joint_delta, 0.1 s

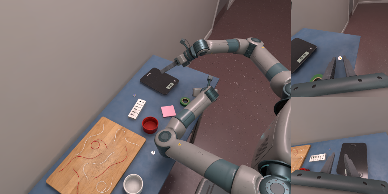R joints 75 58 -67 110 -116 60 64, 727 -276 153, 66 30 -69, -2 -91 -41, 38. L joints 72 -5 -88 103 -140 64 49, 499 -327 44, 33 -65 -69, -89 -45 0, 29. Torso joints 667. Base. Camera 308 614 1049, 35 -55 -76, -86 -51 -2

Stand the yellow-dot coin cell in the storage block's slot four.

L488475493445495473481500 B500500500
